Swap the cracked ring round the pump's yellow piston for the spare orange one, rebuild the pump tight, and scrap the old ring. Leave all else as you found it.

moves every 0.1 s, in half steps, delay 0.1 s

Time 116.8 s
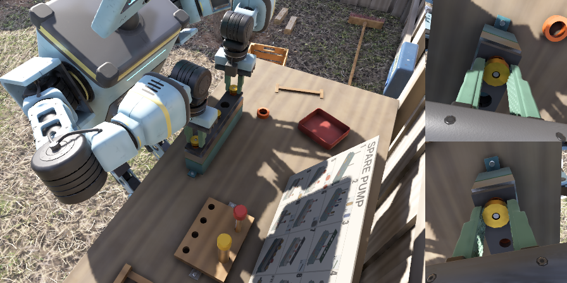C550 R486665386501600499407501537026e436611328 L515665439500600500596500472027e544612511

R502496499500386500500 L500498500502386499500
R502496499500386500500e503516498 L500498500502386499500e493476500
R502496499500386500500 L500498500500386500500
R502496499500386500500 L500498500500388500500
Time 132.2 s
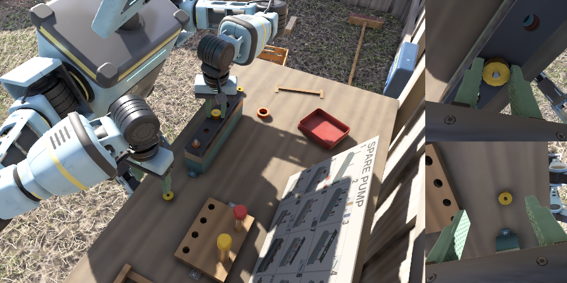C550 R462656348500600499412500548065e395620315 L501666413500600500401500510029e542625476

L500500500500494500500
L500500500500458500500
L500500500500416500500
L500500500500392500500e497484500
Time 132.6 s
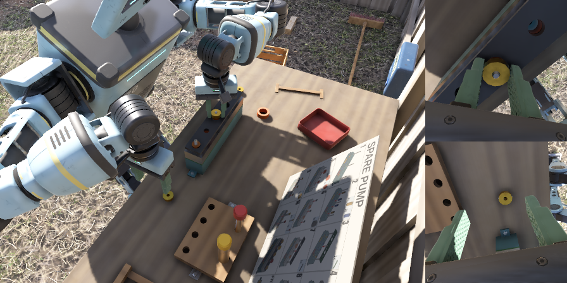C550 R462656348500600499412500548065e395620315 L501666413500600500401500489029e542625476

L500500500500386500500
L500500500500386500500
L500500500500386500500e497480502
L500500500500386500500
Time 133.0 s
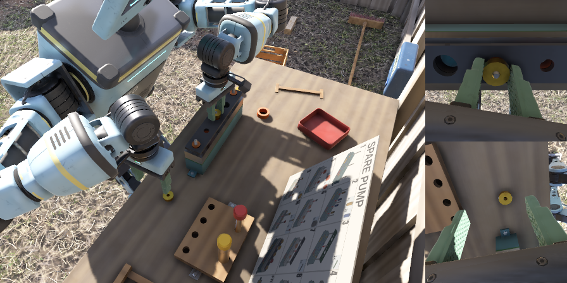C550 R462656348500600499412500548065e395620315 L501666413500600500441500419029e542622477

L500500500500386500500
L500500500500386500500e495474504
L500500500500386500500
L500500500502386499500
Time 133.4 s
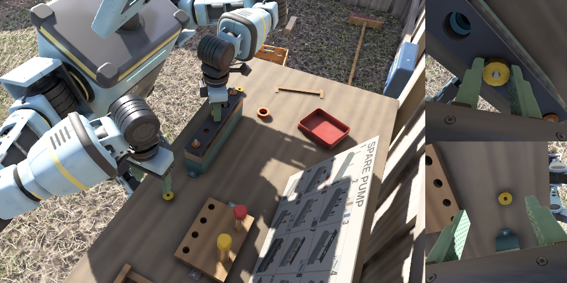C550 R462656348500600499412500548065e395620315 L501666413500600500521500402029e542617478

L500498500502386499500
L500498500500388500500
L500498500500388500500e494472505
L500498500500386500500
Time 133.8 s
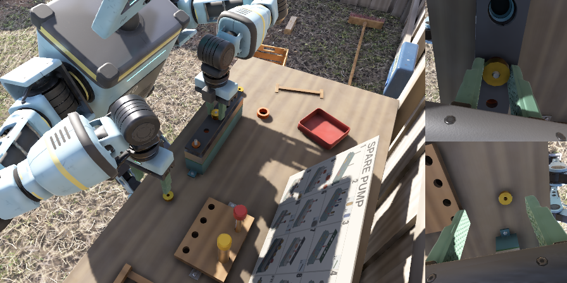C550 R462656348500600499412500548065e395620315 L501666413500600500586500449029e541613478

L500498500499386498500
L500498500500386497500
L500498500502386499500
L500498500500386500500e490472503
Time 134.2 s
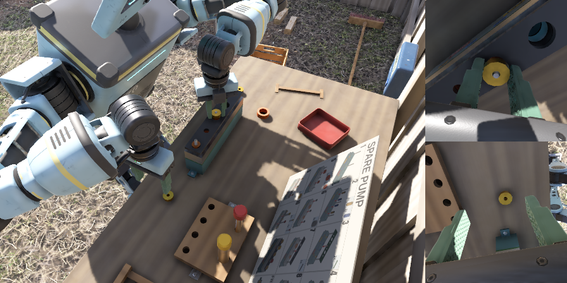C550 R462656348500600499412500548065e395620315 L501666413500600500595500530029e540608479

L500498500499386498500
L500498500500386497500
L500498500502386499500
L501498502500386500500e485466504
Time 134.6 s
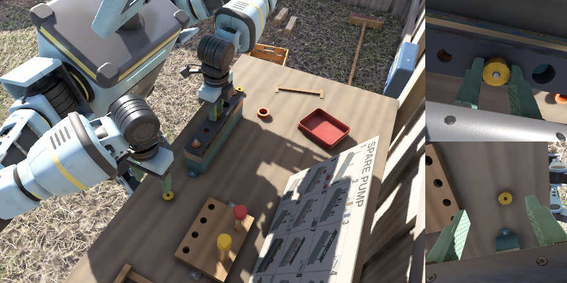C550 R462656348500600499412500548065e395620315 L501666413500600500541500591028e538603480

L501498502500386497500
L501498502500386497500
L501498502500392500500
L501498502500428500500
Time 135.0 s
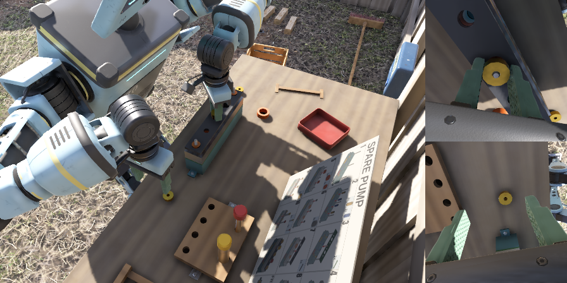C550 R462656348500600499412500548065e395620315 L501666413500600500460500592028e534596480

hold
hold
hold
L501498502502500499510
hold
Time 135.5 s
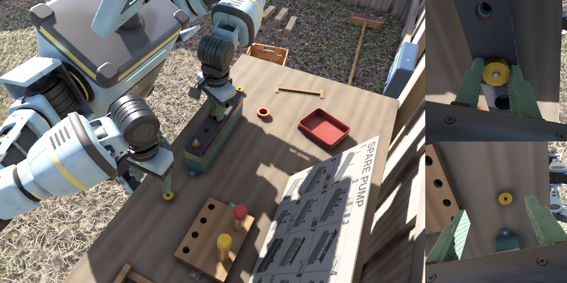C550 R462656348500600499412500548065e395620315 L501666413500600500441500581028e533594480

hold
hold
L499500498500522500500
L499502498500566500500
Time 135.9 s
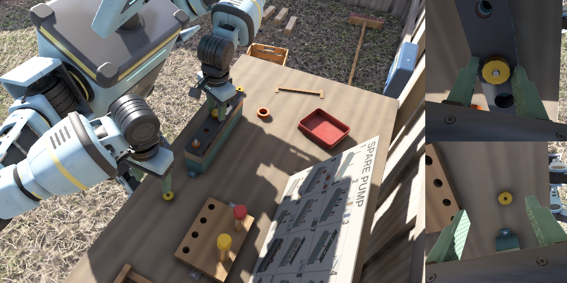C550 R462656348500600499412500548065e395620315 L501665413501600500441500581038e533593480

L500502500501600502500e514526499
L500500500501612502500
L500500500500612500500
L500500500498614501500
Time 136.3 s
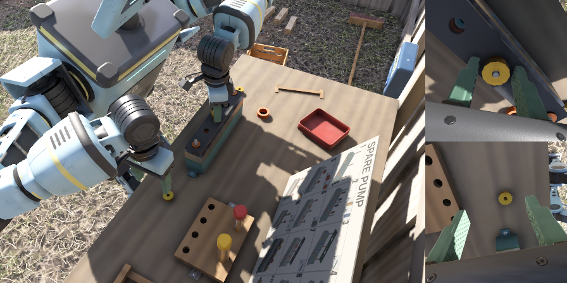C550 R462656348500600499412500548065e395620315 L501666413501600501499500600038e536598480

L500500500501614502500e512526499
L500500500501614502500
L500500500500614500500
L500502500500614500500e509524498
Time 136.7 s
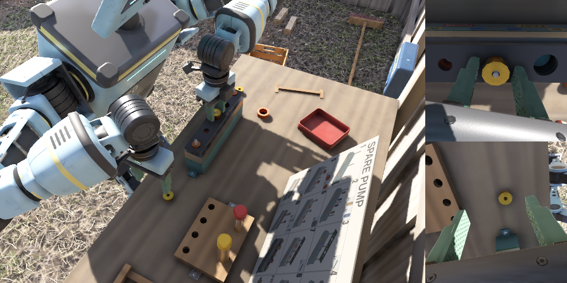C550 R462656348500600499412500548065e395620315 L501666413500600501574499567038e538604479

L500500500500614500500
L499500498500612500500
L500500500501612502500
L500500500501614502500e505520496
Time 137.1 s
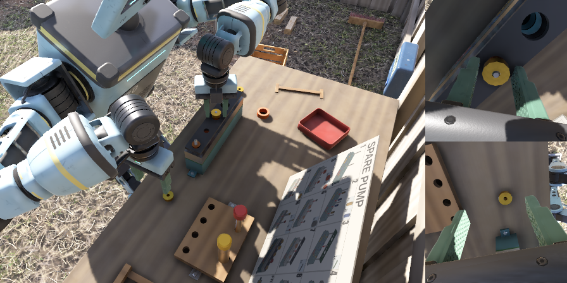C550 R462656348500600499412500548065e395620315 L501666413501600500600499491038e540610478

L500500500500614500500
L500500500500614500500
L500502500500614500500
L500502500501614502500e503516498
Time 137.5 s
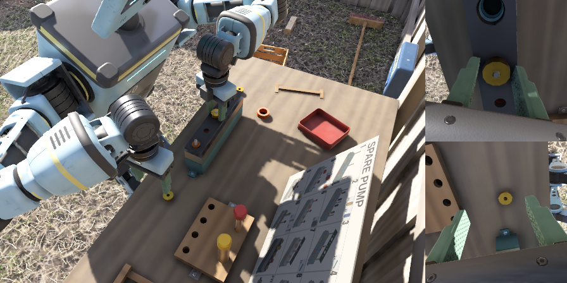C550 R462656348500600499412500548065e395620315 L501666413501600500560500420038e541615478

L500500500501614502500
L500500500500614500500
L500500500500614500500
L500500500500612500500e502514496
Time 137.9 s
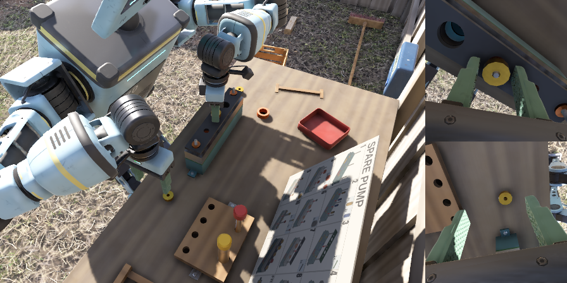C550 R462656348500600499412500548065e395620315 L501666413500600500480500402038e542619477

L499500498500612500500
L499500498500614500500
L500502500500614500500
L501502502500614500500e500514497
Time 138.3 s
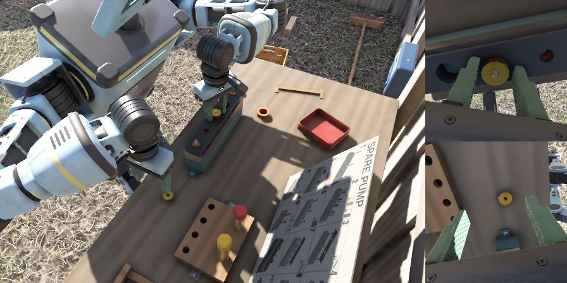C550 R462656348500600499412500548065e395620315 L500666413500600500414500449038e542623476

L500500500502592499500
L500498500502548499500
L500500500500514500500
hold
